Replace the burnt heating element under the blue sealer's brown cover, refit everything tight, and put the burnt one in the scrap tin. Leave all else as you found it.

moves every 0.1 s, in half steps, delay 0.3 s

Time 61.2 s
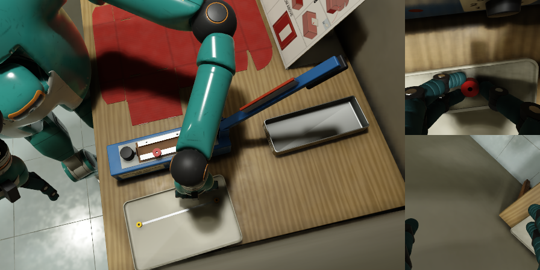C569 R410635264476587458552548570126t500425646i512574647m488574647e361575249 L487703288500600500600500509016t500516645i512484646m488484646e500629360

Li500497500
hold
hold
hold
L500484500
L500468500500506500500
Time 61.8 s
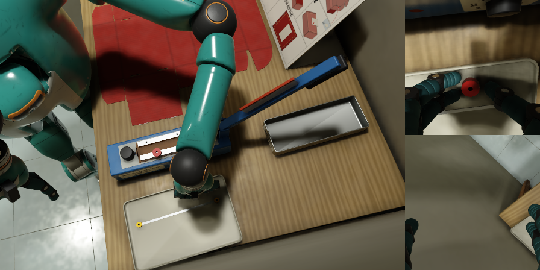C569 R410635264476587458552548570126t500425646i512574647m488574647e361575249 L487703288500600500600500509028t500523645i512478646m488478646e500629360

L500462500500538500500
L500466502500570500500
L500466500500590500500
L500466500500600498500
L500466500500604498500
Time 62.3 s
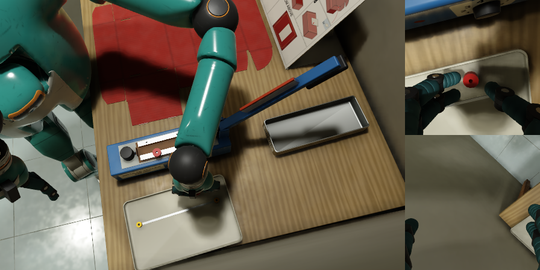C569 R410635264476587458552548570126t500425646i512574647m488574647e361575249 L487696288500600500598500482028t500523645i512478646m488478646e501625361

L500468500502602500500
L498466500502602500500e502472498
L498468502500602498500
L496468504500604500500
L492470506502604500500
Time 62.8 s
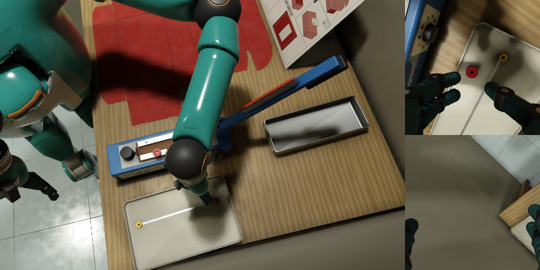C569 R410635264476587458552548570126t500425646i512574647m488574647e361575249 L487687288500600500543500410028t500523645i512478646m488478646e502619361

L486470509500602500500
L483476515500602500500
L481482519500602498500
L477488519500602498500
L475492521500602500500
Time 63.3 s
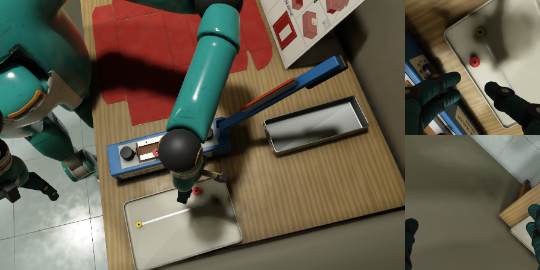C569 R410635264476587458552548570126t500425646i512574647m488574647e361575249 L484679290500600500451500413028t500523645i512478646m488478646e503614363

L475496521502602500500
L475500521502602500500e502490510
L475502521502604500500
L475500521500602500500
L475500523500602500500
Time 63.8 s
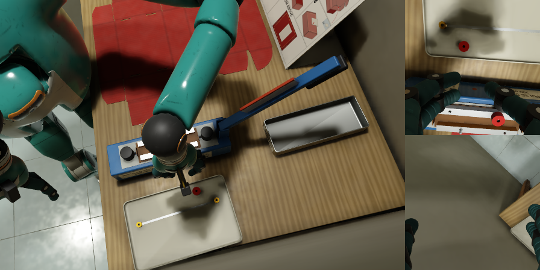C569 R410635264476587458552548570126t500425646i512574647m488574647e361575249 L478677296500600500401500489028t500523645i512478646m488478646e504612366

L475500521500602500500
L475500521500602500500
L475500521500602498500
L475500521502602498500
L475502521502602500500e500492504
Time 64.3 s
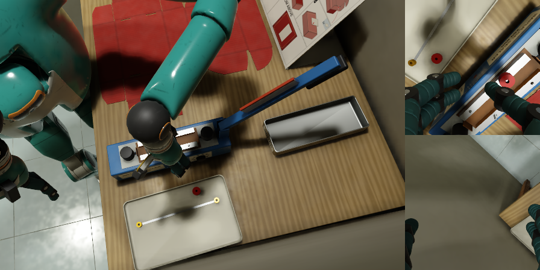C569 R410635264476587458552548570126t500425646i512574647m488574647e361575249 L471677302500600499434500575028t500523645i512478646m488478646e504611369

L475502521502600500500
L477500521500592500500
L481500517500578500500
L490500508500546500500
L496500502502516500500
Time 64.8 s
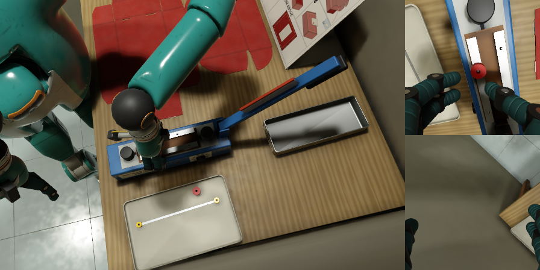C569 R410635264476587458552548570126t500425646i512574647m488574647e361575249 L464677308500600500521500598028t500523645i512478646m488478646e505610370

L500500500
hold
L500502500t500498500i500502500m500502500
L500514502t500495499i500503500m500503500
L500528502t500498500i500502500m500502500
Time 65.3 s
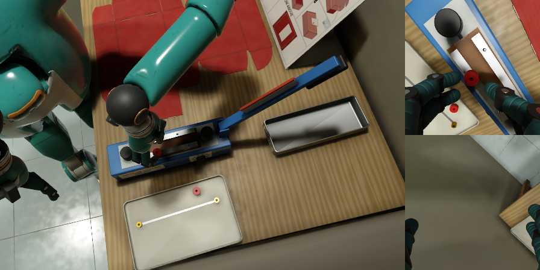C569 R410635264476587458552548570126t500425646i512574647m488574647e361575249 L463677309500600500540500591028t500523645i512478646m488478646e505610370

L500530500t500493498i500505499m500504499
L500524500498500500500t500501501i500500501m500500501
L500514500t500502501
Li500498501
hold
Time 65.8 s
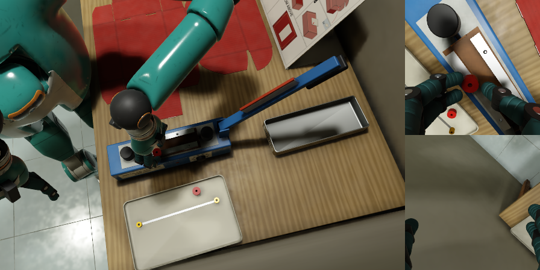C569 R410635264476587458552548570126t500425646i512574647m488574647e361575249 L463682309500600500540500592019t500518644i512482646m488482646e505613370

Lt500495500i500505500m500505500
Li500506500m500506500
Lt500494500i500506500m500506500
Lt500494500m500503500
Lt500495498i500505498m500504498
Lt500488494i500511495m500510495
